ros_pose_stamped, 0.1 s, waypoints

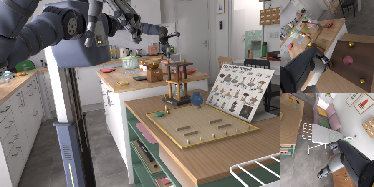R 372 -505 497, 0 0 -100, 100 0 0, 96, tips 15 -12 123, 21 106 124, 4 106 125, -13 107 122, -28 104 102. L 329 685 320, 1 -4 -100, 1 -100 4, 0, tips 15 -43 124, 16 -54 125, 6 -44 71, -10 -41 63, -22 -39 57. Base. Camera 564 -992 496, -27 93 -24, 96 25 -9
right_pose: {position: {x: 0.3718, y: -0.5046, z: 0.4973}, orientation: {x: -0.707, y: -0.707, z: -0.002, w: 0.001}}
right_gripper: {position: 0.0960}
right_thumb: {thumb_x: 0.0149, thumb_y: -0.0120, thumb_z: 0.1231}
right_index: {index_x: 0.0211, index_y: 0.1057, index_z: 0.1242}
right_middle: {middle_x: 0.0039, middle_y: 0.1063, middle_z: 0.1253}
right_ring: {ring_x: -0.0125, ring_y: 0.1067, ring_z: 0.1216}
right_little: {little_x: -0.0282, little_y: 0.1044, little_z: 0.1022}
left_pose: {position: {x: 0.3290, y: 0.6853, z: 0.3197}, orientation: {x: 1.000, y: 0.006, z: 0.004, w: 0.022}}
left_gripper: {position: 0.0000}
left_thumb: {thumb_x: 0.0150, thumb_y: -0.0431, thumb_z: 0.1240}
left_index: {index_x: 0.0164, index_y: -0.0540, index_z: 0.1249}
left_middle: {middle_x: 0.0064, middle_y: -0.0439, middle_z: 0.0710}
left_ring: {ring_x: -0.0098, ring_y: -0.0410, ring_z: 0.0628}
left_little: {little_x: -0.0215, little_y: -0.0395, little_z: 0.0570}
base: {forward: 0.0000, left: 0.0000, turn_left: 0.000}

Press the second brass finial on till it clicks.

right_pose: {position: {x: 0.3739, y: -0.5002, z: 0.4992}, orientation: {x: -0.707, y: -0.707, z: 0.000, w: 0.000}}
left_pose: {position: {x: 0.3294, y: 0.6868, z: 0.3204}, orientation: {x: 1.000, y: 0.006, z: -0.005, w: 0.028}}
left_gripper: {position: 0.0214}
left_thumb: {thumb_x: 0.0151, thumb_y: -0.0196, thumb_z: 0.1240}
left_index: {index_x: 0.0155, index_y: -0.0718, index_z: 0.1250}
left_middle: {middle_x: 0.0064, middle_y: -0.0439, middle_z: 0.0735}
left_ring: {ring_x: -0.0098, ring_y: -0.0404, ring_z: 0.0653}
left_little: {little_x: -0.0210, little_y: -0.0395, little_z: 0.0585}
